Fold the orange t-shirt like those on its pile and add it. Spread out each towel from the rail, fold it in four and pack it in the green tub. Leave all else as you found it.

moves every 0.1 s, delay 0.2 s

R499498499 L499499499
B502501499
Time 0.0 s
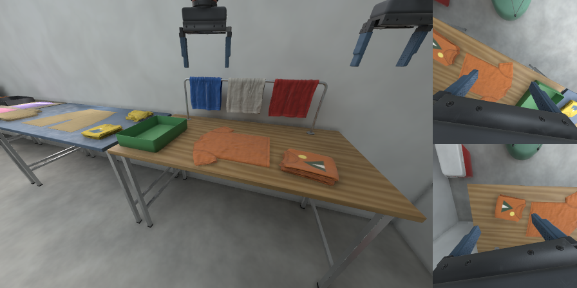C530 R611506362500600500400500504110e665474249 L495506372500600500400500504110e384473314 E503529

B506503495
B513507490
B519510486
B524513482
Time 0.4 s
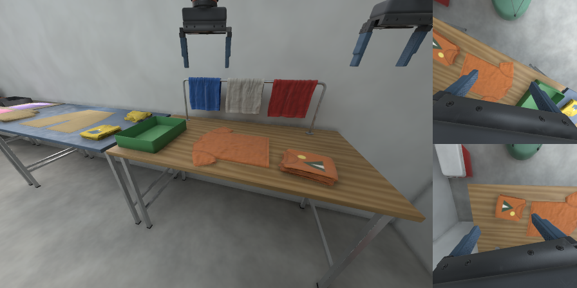C530 R611505362500600500400500504110e664474250 L495506372500600500400500504110e384474314 E503529

B529516478
B534518474
B536519473
B538520472
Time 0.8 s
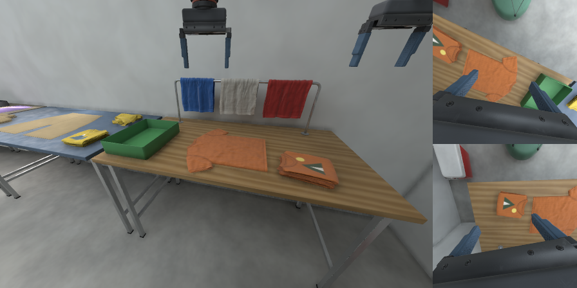C530 R611506363500600500400500504110e665474250 L495506372500600500400500504110e384474312 E503529

B538520471
B538519471
B536518473
L499498498 B533517475
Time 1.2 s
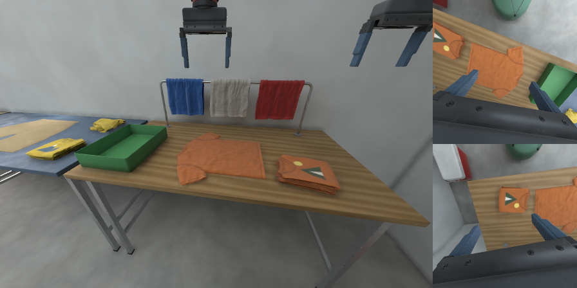C530 R612506362500600500400500504110e665474249 L495506372500600500400500504110e384473311 E503529

R499498497 B530516477
B525513481
B519510486
B513507490
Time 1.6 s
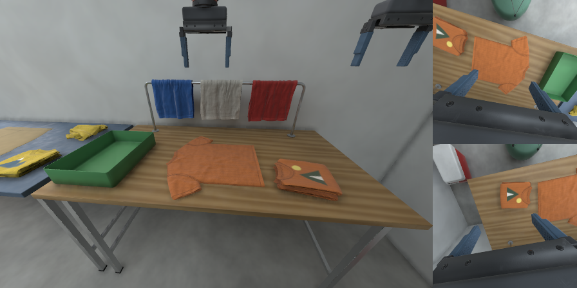C530 R612506362500600500400500504110e665474248 L495506371500600500400500504110e384473311 E503529

B507504494
hold
hold
hold
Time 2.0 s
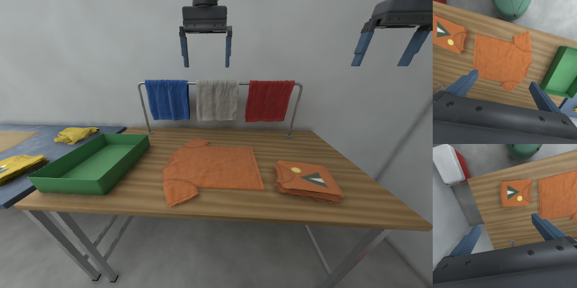C531 R612506362500600500400500504110e665474248 L495506371500600500400500504110e384473313 E503529

hold
hold
R499497499 L499497499
R499492498e499494506 L499493498e503496504
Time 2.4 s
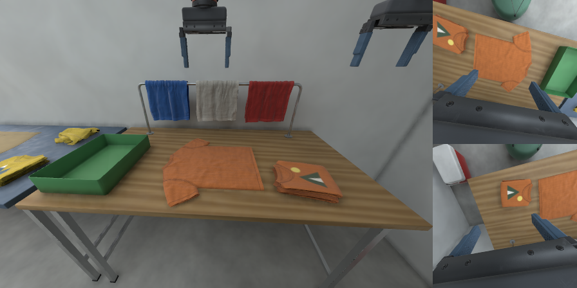C530 R611506362500600500400500504110e665474249 L495506372500600500400500504110e384473314 E503529

R499487498e499488506 L499487498e503490504
R498482498e498482506 L499482498e503485505
R498478498e498480507 L498479498e504483505
R499474499e497478507 L498474499e504481504
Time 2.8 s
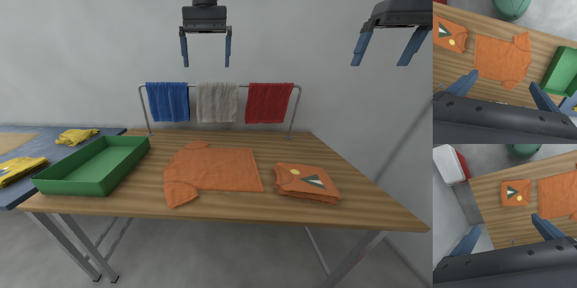C530 R611506362500600500400500504110e665475249 L495506372500600500400500504110e384474314 E503529

R499472499e497477507 L499473499e505480504
R499476499e498478506 L499477499e504481505
R499478499e498478506 L499478499e504481505
R499478499e498479507 L499478499e504482505
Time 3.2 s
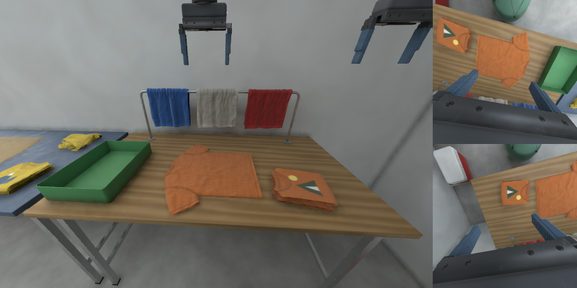C530 R611504362500600500400500504110e664475249 L495504371500600500400500504110e384474314 E503529

R498478498e498480507 L499478499e504483505
R498478498e498480507 L498479499e503482505
R499479499e498480507 L498480498e503482505
R499479499e498479507 L498479498e503482505
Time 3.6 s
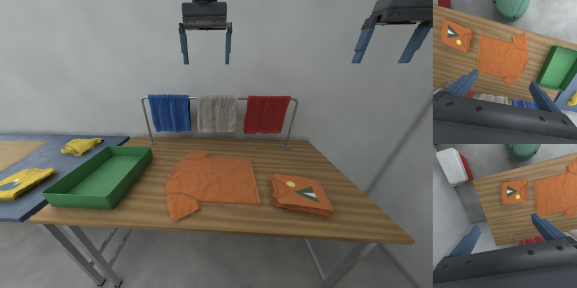C530 R611504362500600500400500504110e664474249 L495504372500600500400500504110e385474314 E503529

R498478499e498479507 L499478499e504481505
R498478498e498479507 L499479499e504482505
R499479498e498480507 L499479498e504482505
R499479499e498479507 L498479499e504482505
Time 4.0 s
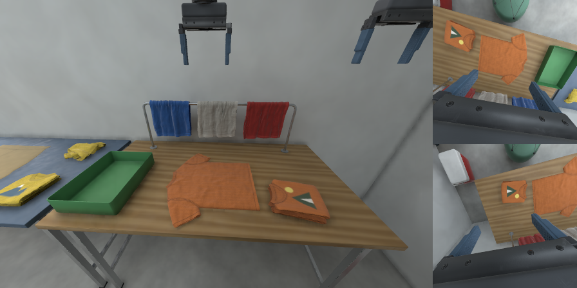C530 R611504362500600500400500504110e664474249 L495504371500600500400500504110e384474314 E503529

R499478499e498479507 L498479499e504482505
R498477498e498479507 L498479499e504482505
R498478498e498479507 L499478498e504482505
R499479499e498480507 L499479498e504482505
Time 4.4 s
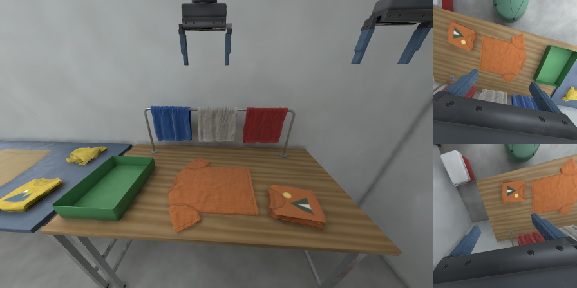C530 R611504362500600500400500504110e664474249 L495505371500600500400500504110e384474313 E503529

R499481499e499481507 L499482499e503483505
R499486498e500483507 L499487499e503485506
R498492498e499489507 L498492499e503491506
R498496499 L498496498
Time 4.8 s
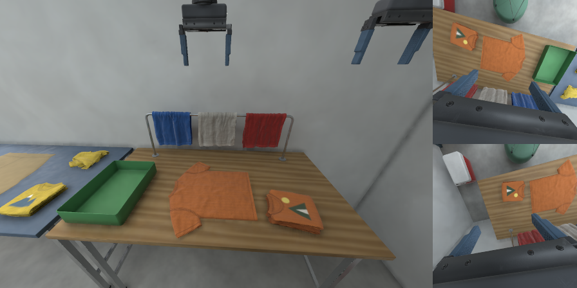C530 R611505362500600500400500504110e664475249 L495505371500600500400500504110e384474313 E503529

hold
hold
hold
hold
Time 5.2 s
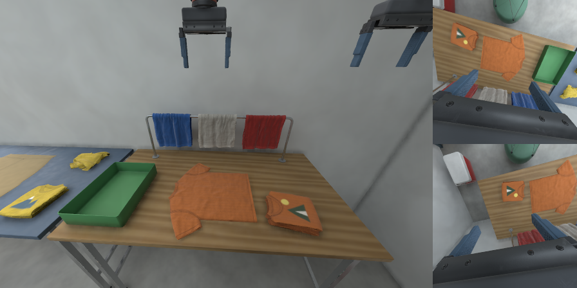C530 R611506362500600500400500504110e665474249 L495506371500600500400500504110e384473313 E503529

E499507
E495527
E490553
E488567
E489559
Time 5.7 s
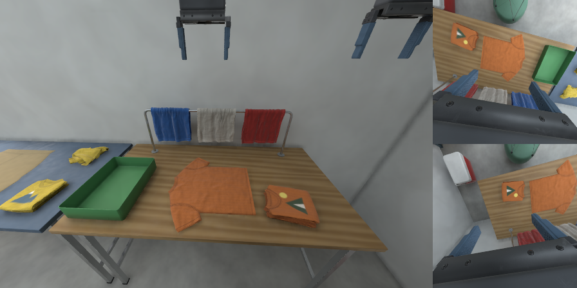C534 R610504363500600500400500503110e664472251 L493505371500600500400500503110e383472312 E503532

hold
hold
hold
hold
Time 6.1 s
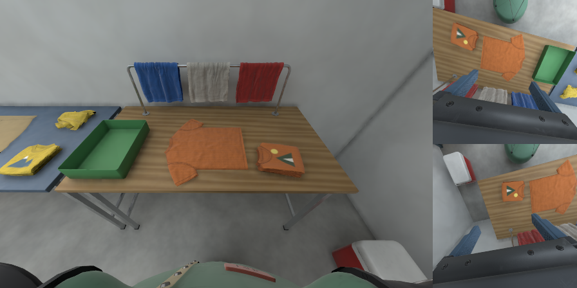C547 R604499369500600500400500499110e663467259 L487500372500600500400500499110e379467308 E500545

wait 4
R500498498
R501498497500501500500
R502498496500502501500
R503498495501503501500
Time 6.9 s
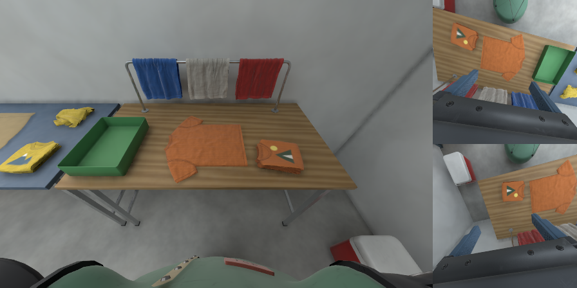C548 R604499369500600500400500499110e663467259 L486499372500600500400500498110e379466308 E500546

R505499494501503501500
R506499493500504501500
R507500493500505502500
R508500493500506502500e503503497
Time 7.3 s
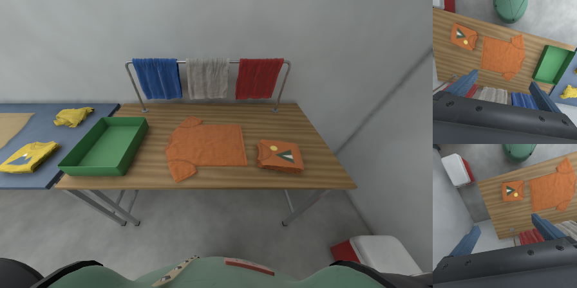C548 R606499367498600500400498503110e665468257 L486499372500600500400500498110e379466308 E500546

R509499491500506502500e503503495
R510499490501507502500e506505494
R512501489501508503500e508508493
R513502489500508504500e508509493
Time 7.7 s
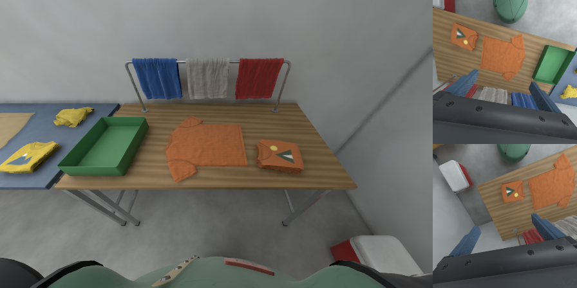C548 R610499365495600501401495512110e668471253 L486499372500600500400500498110e379466308 E500546

R513502488500509504500e508510492 L499499499
R513503488500510504500e509510492
R513504487500510504500e510512491
R512505486499510505500e510513491
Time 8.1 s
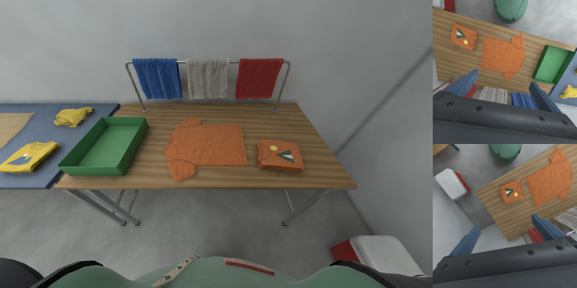C548 R617501360489599502404489525110e672475247 L486499372500600500400500498110e379466308 E500546

R512505486499511505500e511515490
R513506486499511505500e512517490
R512508486499511506500e512518490
R511510486499511507500e512520490
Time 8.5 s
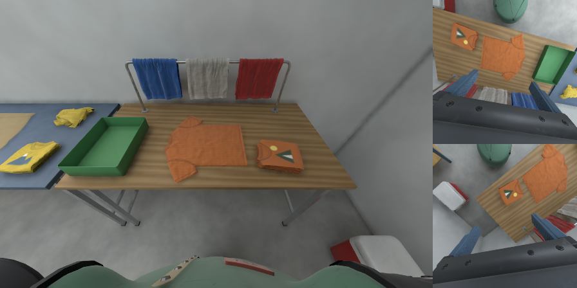C548 R623504355482598504410482540110e678482240 L486499372500600500400500498110e379466308 E500546

R510510486498512507500e512521491
R509511487498512507500e512523492
R507512488497511507500e511523493
R505513488497511508500e511524494
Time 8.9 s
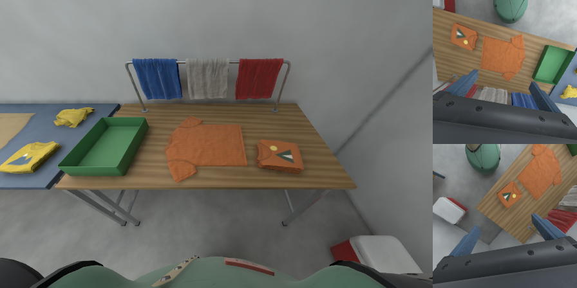C548 R628509350473596505421475556110e684492234 L486499372500600500400500498110e379466308 E500546

R504513489497511508500
R503515489496511508500
R501517491495511508500
R500517493495510508500
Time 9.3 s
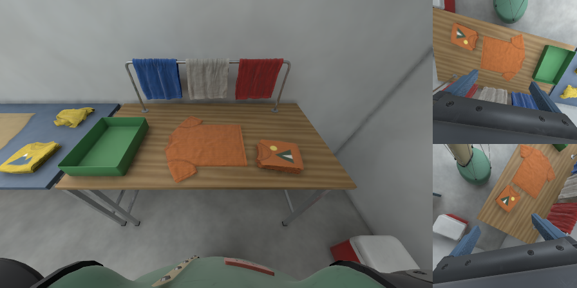C548 R631516346462592506436469570110e690505229 L486499372500600500400500498110e379467308 E500546

R498519495495510508500
R496522497494510507500
R496524498494509506500
R495526500494508506500e507530508
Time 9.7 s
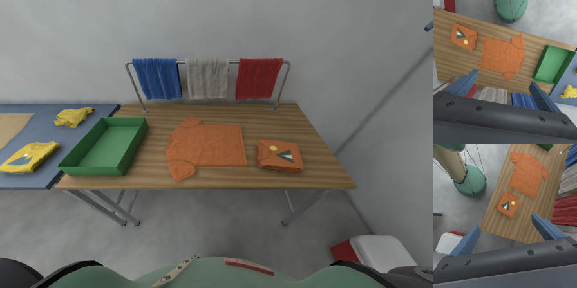C548 R631525344452587506452468581110e694519228 L486499372500600500400500498110e378467309 E500546

R493527503494508505500e507533513
R491530505494508505500e506535517
R488531506494507504500e505534519
R485532508493507503500e505537522
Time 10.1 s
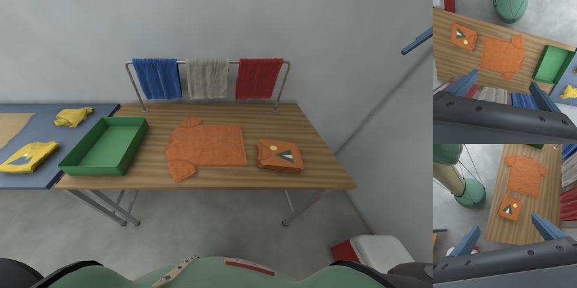C548 R629537345445584504465473590110e697532230 L486499372500600500400500498110e378467308 E500546

R482532509493506503500e504539527
R479532510494505502500e502539529
R476532511494505501500e501537531
R475531512494505501500e499534532
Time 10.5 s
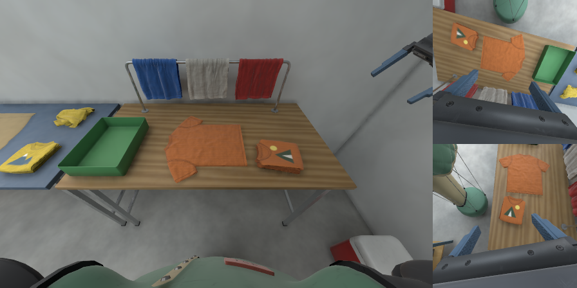C548 R622552349441581501476481595110e699544236 L486499372500600500400500498110e378467308 E500546

R473531511494504500500e498531533 Le504499506
R470530511494503499500e496527534 Le505502506
R466530512495503498500e495525538
R464530512495503498500e493522539
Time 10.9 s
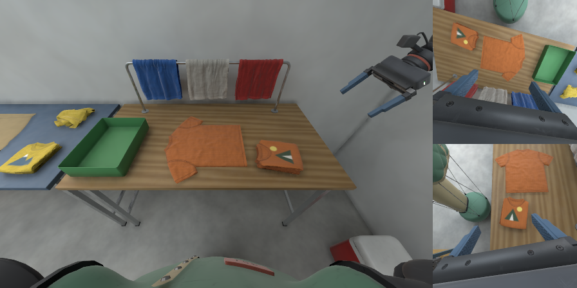C548 R612567354441581497482490598110e699556246 L486500372500600500400500498110e378467308 E500546

R461530511495502497500e492520540
R463527509496502496500e492514536
R464525507496502496500e490511537
R464522505496501496500e490509536
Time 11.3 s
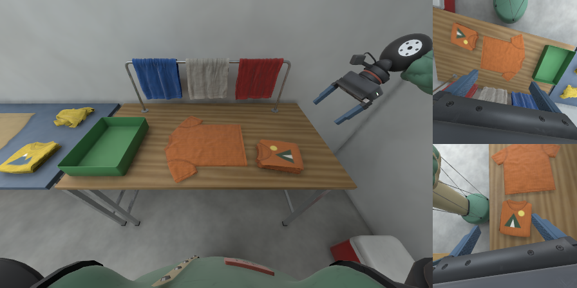C548 R596580359444583493485498599110e696564260 L486499372500600500400500498110e378467308 E500546

R464520504497501496500e488506537
R464520503498501495500e489503534
R465519502498501495500e488501534
R465518501498501494500e488498534
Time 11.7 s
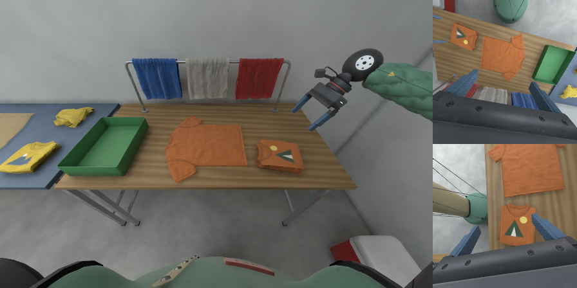C548 R581590362449586489487505599110e692567274 L486499372500600500400500498110e379466308 E500546

R468516500499501494500e486496534
R469515499500500494500e486496532
R471515497500500493500e485494532
R473514497500501493500e484490531
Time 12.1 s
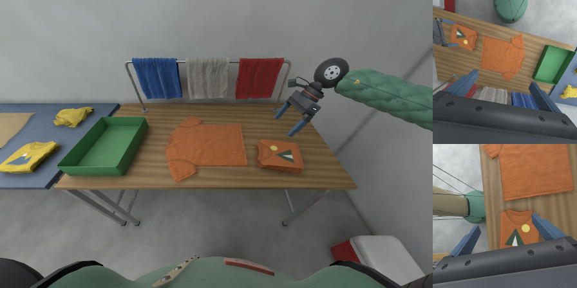C548 R567598362457589488489508599110e687565288 L486499372500600500400500498110e379466308 E500546

R475514496500501494500e484490529
R477512496500500494500e486487527
R479513496501500493500e486487526
R482510496501501493500e485486525
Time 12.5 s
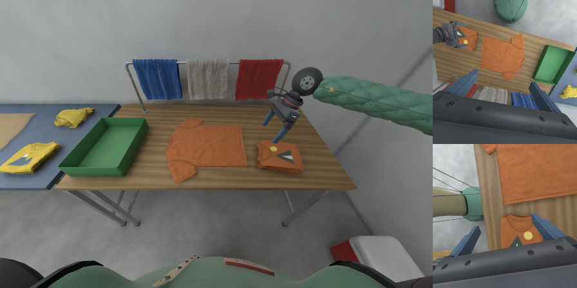C548 R555606361466593488491510599110e681561299 L486500372500600500400500498110e379466308 E500546

R484510495502501493500e486486522
R486511495502501494500e486487520
R488510495502501494500e486484519
R490509495502500494500e486485518
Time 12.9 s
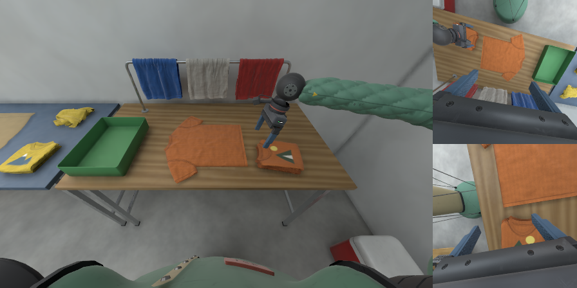C548 R548612359476596490493508599110e676555309 L487500372500600500400500498110e379467308 E500546

R492507496501500494500e485486518
R493507497501501495500e486487516
R494507496502501495500e487486514
R496506496502501495500e487488513
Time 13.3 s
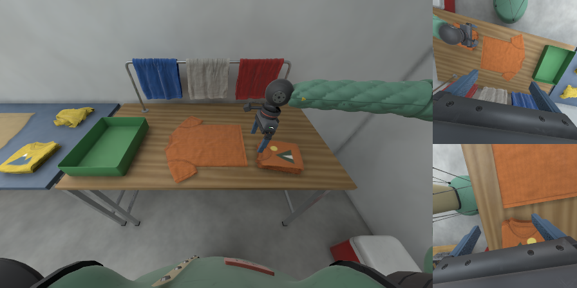C548 R545616358484598492494507600110e670548316 L487499372500600500400500498110e379466308 E500546

R497505497502501495500e488487512
R498505497502500495500e489487511
R498504497502500496500e491488509
R498503497502501497500e491489508
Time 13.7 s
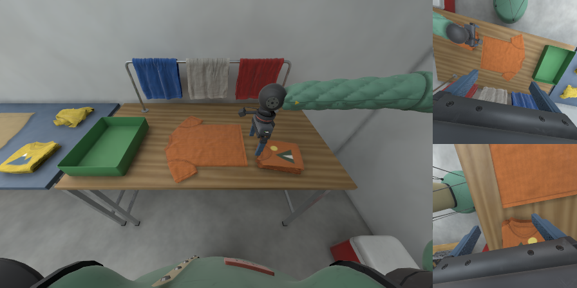C548 R543619357491600496496504600110e666540320 L487499372500600500400500498110e379466308 E500546

R499503498502501497500
R500502498501501497500e492493507
R500501498501501497500e492492507
R500501498e492494506
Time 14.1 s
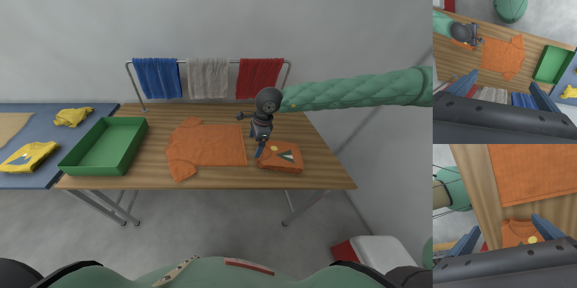C548 R543621356496600498497502600110e663535322 L487499372500600500400500498110e380466308 E500546

R499501498501500498500
R500500499
R500499499
hold
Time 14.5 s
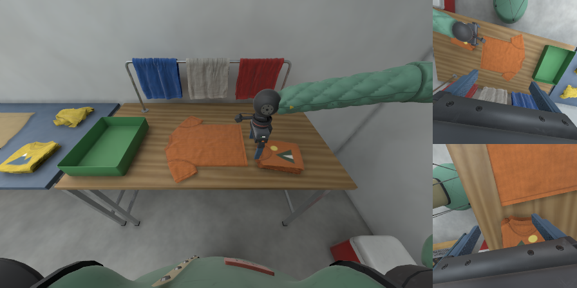C548 R543622356499600500498500600110e661532324 L487499372500600500400500498110e380466308 E500546

R499499499
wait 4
R499498499
R498497498
hold
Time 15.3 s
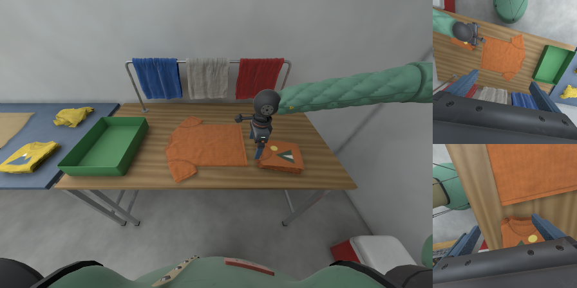C548 R544622356499600500498500600110e661532324 L487499372500600500400500498110e380466308 E500546

hold
R499498499500500499460 L498500498500499500460
R499498499500500499460 L496508496500496500460
R498499499500500500460 L494519493500492500460
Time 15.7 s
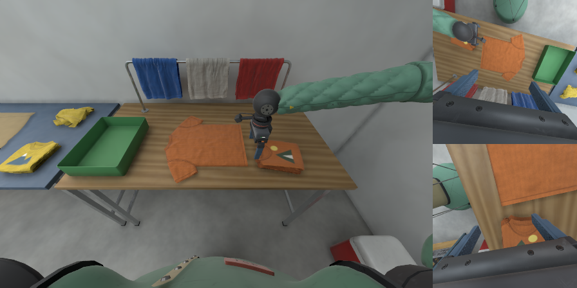C548 R543622356499600500498500600110e660532324 L487499372500600500400500498110e380466308 E500546

R498500499500500500460 L491529490500488500460e490507500
R497500499500500500460 L490537488500485500460e488507498
R497500499501500500477 L489540487500484500470e488509499
R498501499 L489541487500483500500e488510500
